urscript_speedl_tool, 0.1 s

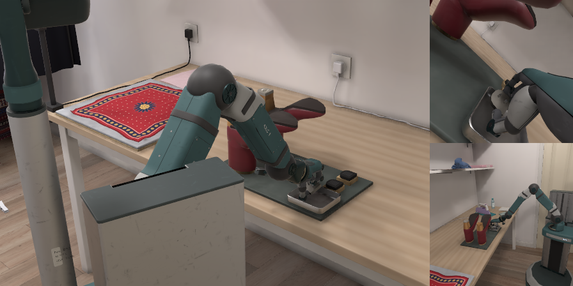R 240 823 1410, 23 94 26, 62 -34 71, 23, tips 17 21 106, 17 73 108, 6 44 65. Base. Camera 852, -2 43 90, 100 4 0

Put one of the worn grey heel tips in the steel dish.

speedl(in_tool([0.001, -0.001, 0.004, 0.00, 0.00, 0.00]), a=5)
rq_move(234)
set_thumb([0.000, 0.000, 0.000])
set_index([0.000, 0.000, 0.000])
set_middle([0.000, 0.000, 0.000])
set_base([0.000, 0.000, 0.00])
